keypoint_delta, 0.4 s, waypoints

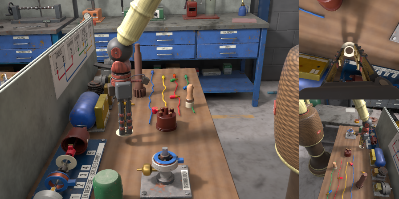R -107 528 947, -2 100 0, 26 1 -96, 35. Camera 1391, -1 41 91, 100 3 0

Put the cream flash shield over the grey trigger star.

R557413401503501492500500503
